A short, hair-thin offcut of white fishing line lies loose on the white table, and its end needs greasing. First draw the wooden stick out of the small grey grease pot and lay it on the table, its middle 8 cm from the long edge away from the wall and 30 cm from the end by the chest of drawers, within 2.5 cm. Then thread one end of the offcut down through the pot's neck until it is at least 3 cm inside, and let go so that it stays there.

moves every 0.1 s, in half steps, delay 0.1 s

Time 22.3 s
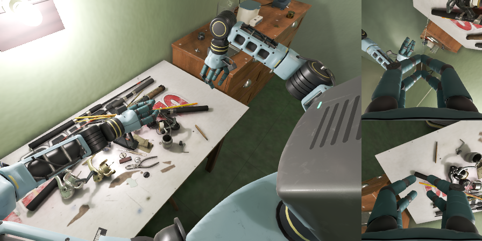C551 R536626403502600497414500449020t519482631i519518631m481518631r481482631e595588360 L479623365565518574431556546000t519503630i519493631m481494630r481504631e421576261

L489506511487488491500
hold
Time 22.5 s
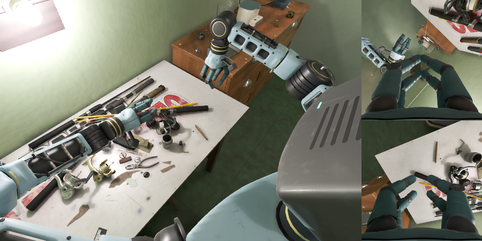C551 R537626403502600497414500449020t519482631i519518631m481518631r481482631e595589360 L477624367562519576432562540000t519503630i519493631m481494630r481504631e422576261

hold
hold
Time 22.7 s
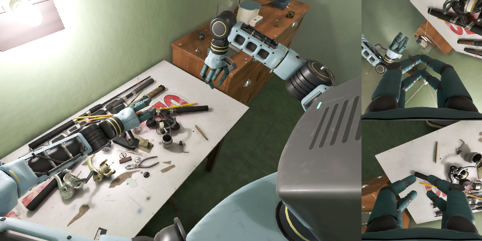C551 R536626403502600497414500449020t519482631i519518631m481518631r481482631e595589360 L476624368561520577432563537000t519503630i519493631m481494630r481504631e422576261

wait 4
L504498499
hold
hold
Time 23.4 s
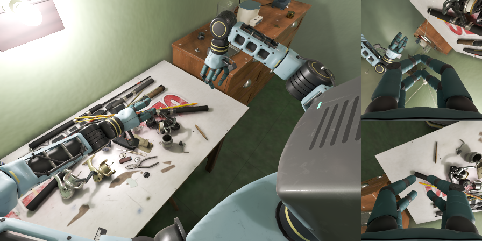C551 R536626403502600497414500449020t519482631i519518631m481518631r481482631e595589360 L476624368561520577432563537000t519503630i519493631m481494630r481504631e422576261

hold
L499502498
L496508499
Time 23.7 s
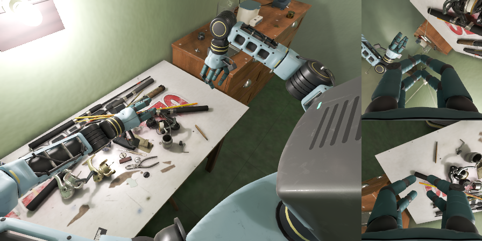C551 R536626403502600497414500449020t519482631i519518631m481518631r481482631e595589360 L477624368561520577432563537000t519503630i519493631m481494630r481504631e422576261

L490520501e505494517
L484530502499498498500e507492525
